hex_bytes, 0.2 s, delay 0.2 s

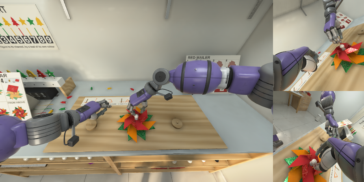R 7 396 291, 0 100 0, -99 0 -16, 25, tips 15 27 124, 24 67 125, 6 67 125, -10 41 65. L -175 398 269, 16 94 30, -42 34 -84, 13, tips 27 -78 96, 23 -106 124, 7 -106 126, -10 -40 66. Base. Head 0 41. Camera 513, 0 65 76, 100 0 0

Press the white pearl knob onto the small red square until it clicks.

8DC66E788800800800BF18008008008008008008008008008008008007A480D7A6800800800DEC800800800800800800800800800800800800800800800800800
